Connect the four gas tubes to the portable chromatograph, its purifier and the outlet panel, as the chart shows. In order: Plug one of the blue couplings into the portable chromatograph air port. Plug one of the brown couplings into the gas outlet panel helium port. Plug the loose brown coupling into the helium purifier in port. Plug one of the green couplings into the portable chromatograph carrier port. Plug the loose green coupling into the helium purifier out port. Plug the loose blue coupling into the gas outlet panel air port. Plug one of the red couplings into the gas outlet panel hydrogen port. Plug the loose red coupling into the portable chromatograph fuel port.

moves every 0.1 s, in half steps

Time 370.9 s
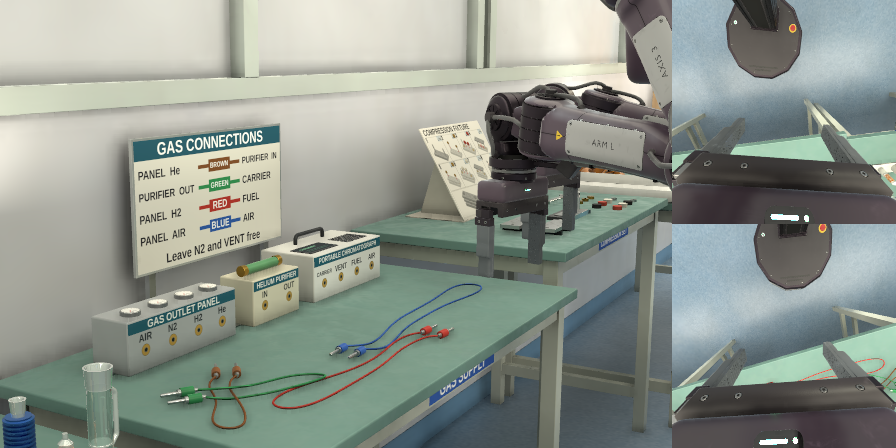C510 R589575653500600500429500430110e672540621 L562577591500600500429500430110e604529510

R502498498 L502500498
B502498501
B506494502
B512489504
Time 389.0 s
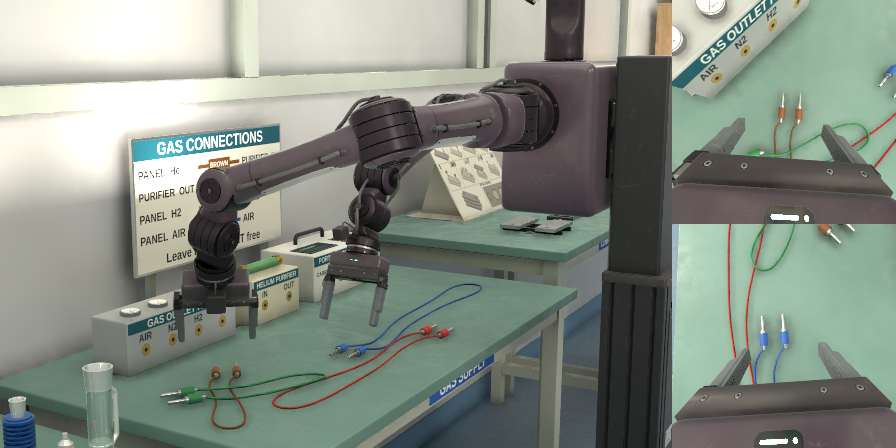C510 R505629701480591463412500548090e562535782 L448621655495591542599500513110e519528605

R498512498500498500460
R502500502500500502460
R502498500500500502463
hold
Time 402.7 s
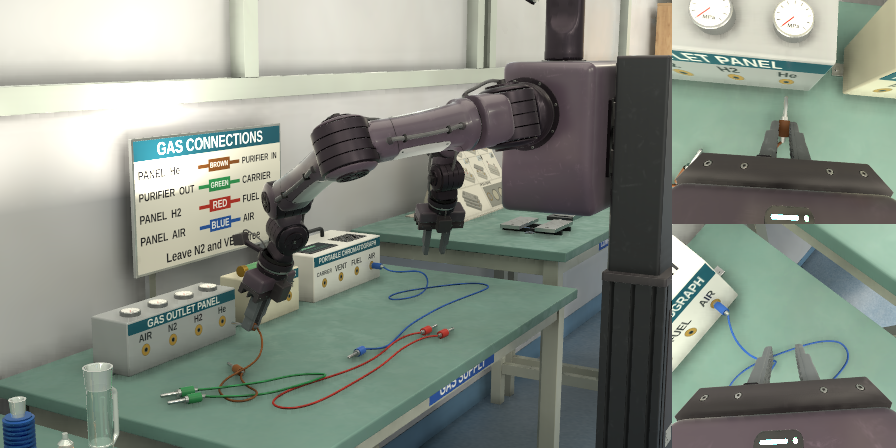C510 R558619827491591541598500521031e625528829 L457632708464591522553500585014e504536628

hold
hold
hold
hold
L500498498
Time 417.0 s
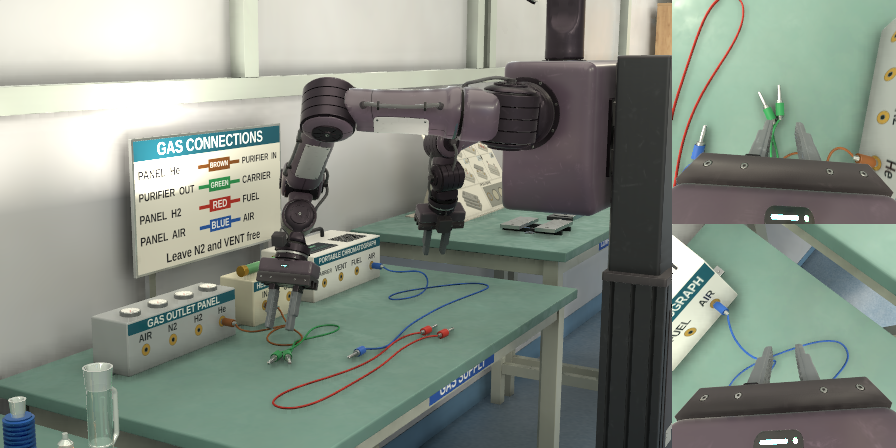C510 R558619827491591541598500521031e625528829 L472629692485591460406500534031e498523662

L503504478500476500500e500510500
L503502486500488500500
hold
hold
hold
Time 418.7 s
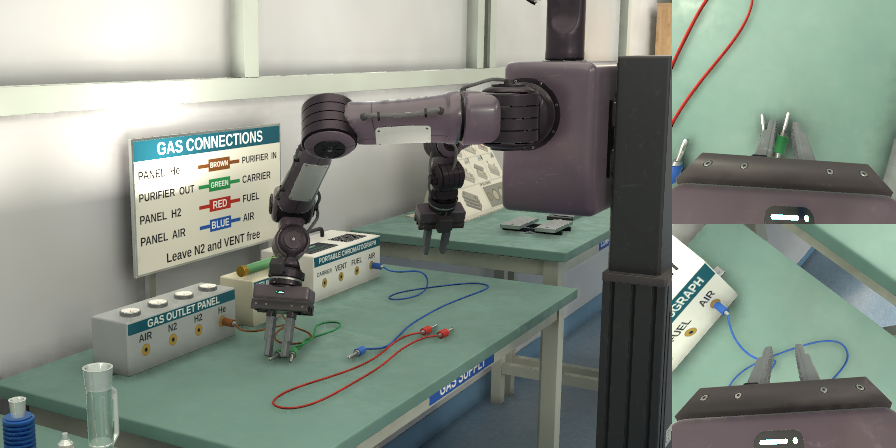C510 R558619827491591541598500521031e625528829 L471640685488590459404500527021e498530660

hold
hold
hold
L502498500
L502498500500500500479
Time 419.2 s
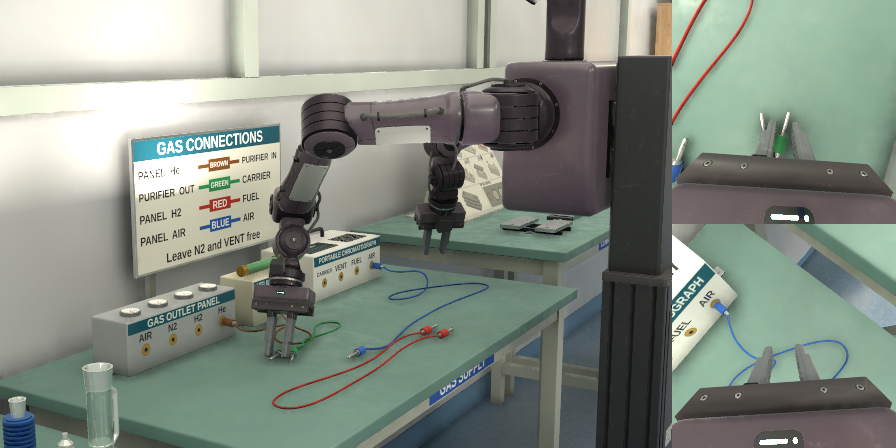C510 R558619827491591541598500521031e625528829 L471640685488591459404500527021e498530660

hold
hold
hold
hold
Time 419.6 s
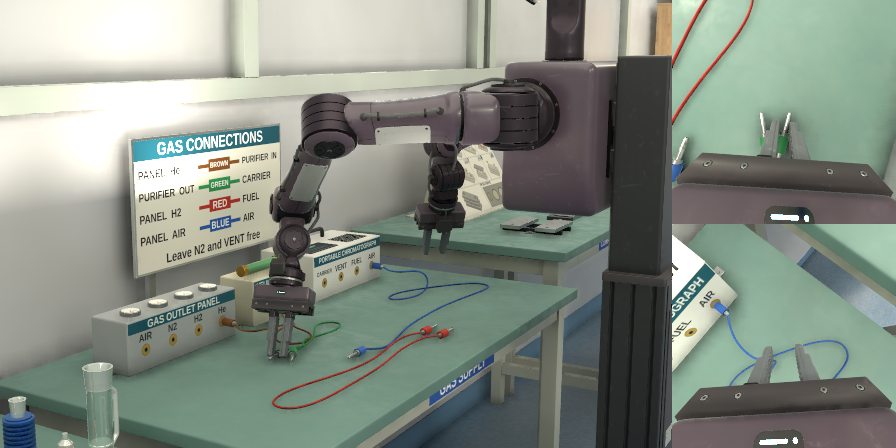C510 R558619827491591541598500521031e625528829 L471639685488591459404500527013e498530660

hold
L495500495
L487500487
L480500481
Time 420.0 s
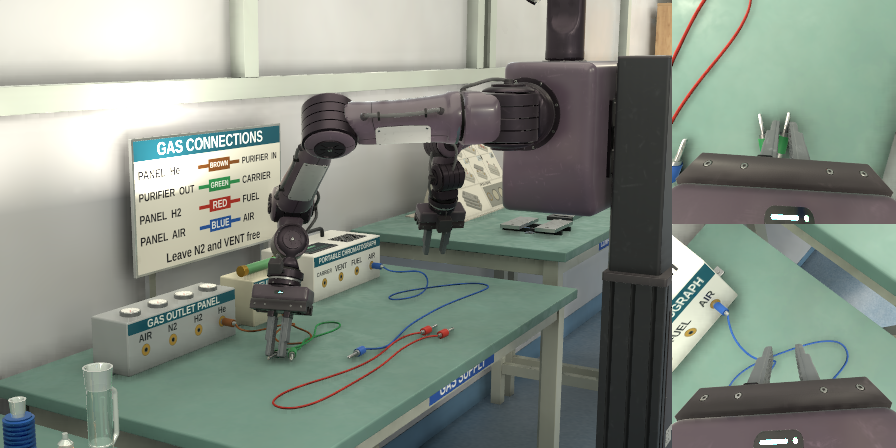C510 R558619827491591541598500521031e625528829 L471639685489591459404500527012e498530659

L477500476
L482500482500498500518e499500504
L492500490e501496506
hold
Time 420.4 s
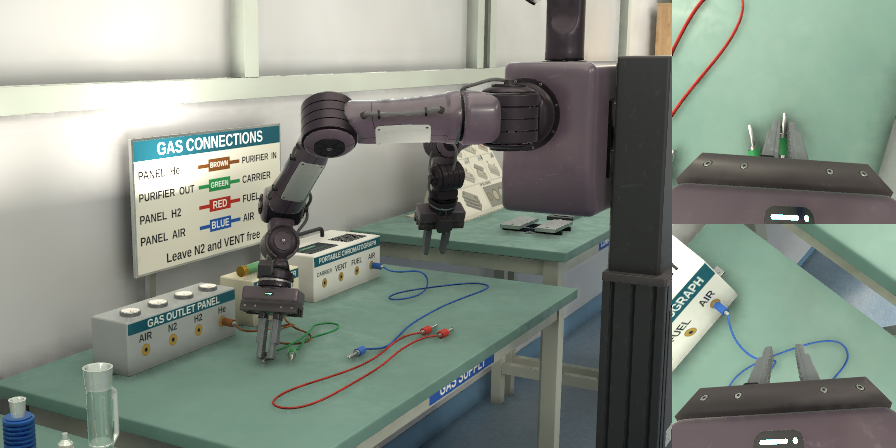C510 R558619827491591541598500521031e625528829 L466639681489591459403500526010e497529658

hold
hold
L502500498
hold
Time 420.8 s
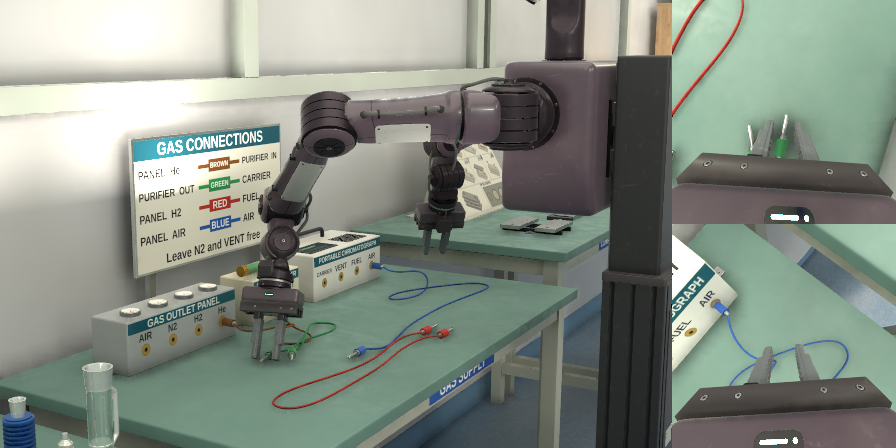C510 R558619827491591541598500521031e625528829 L466640681489591459403500526028e497529658

hold
hold
L506498511500506500500
L509498523500512500500
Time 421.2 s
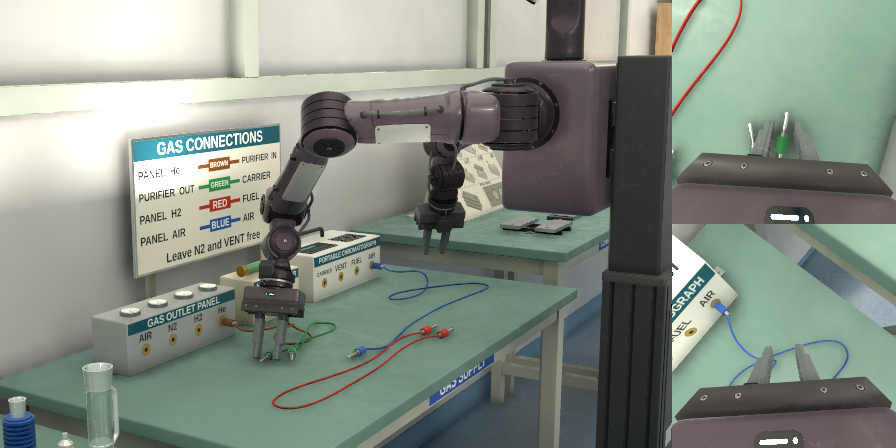C510 R558619827491591541598500521031e625528829 L467640683488591460404500529028e497529659

L510498529500514500500
L510498527500514500500
L509498516
hold
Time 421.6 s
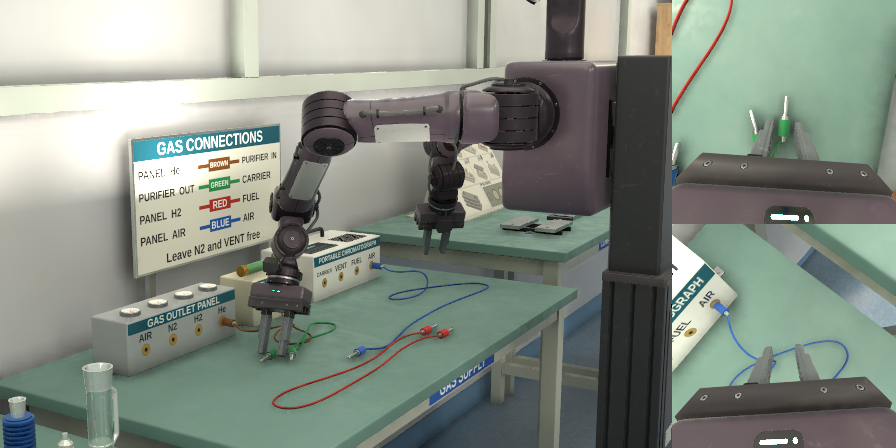C510 R558619827491591541598500521031e625528829 L469639688485591460407500536028e498529662

hold
L501500496502500500471
hold
hold
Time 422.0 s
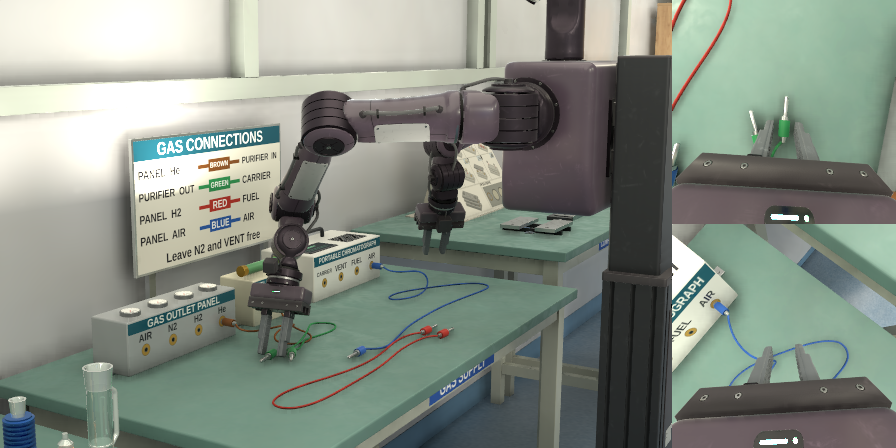C510 R558619827491591541598500521031e625528829 L468640687485591461407500536028e498529661

hold
hold
hold
hold
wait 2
